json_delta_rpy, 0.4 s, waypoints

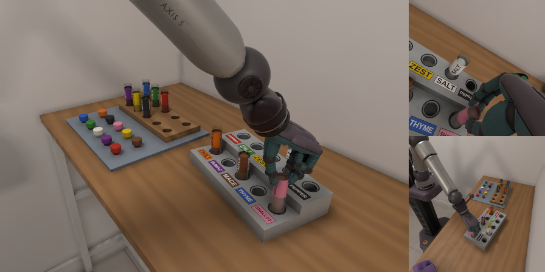R 583 -195 110, 0 -1 -100, 95 -30 0, 18, tips 15 28 125, 23 62 126, 5 60 125, -10 43 56, -22 42 51. Base. Camera 184 -438 435, 57 67 -48, 77 -64 2

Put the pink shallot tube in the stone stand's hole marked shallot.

{"arm": {"position": {"x": 0.1, "y": -1.6, "z": -18.6}, "grip": 0.03, "thumb": {"thumb_x": 2.0, "thumb_y": 16.0, "thumb_z": -5.0}, "index": {"index_x": -2.0, "index_y": -13.0, "index_z": -5.0}, "middle": {"middle_x": 1.0, "middle_y": -5.0, "middle_z": -2.0}, "ring": {"ring_x": -0.1, "ring_y": 0.3, "ring_z": -0.1}, "little": {"little_x": 0.4, "little_y": 0.0, "little_z": 0.0}}}
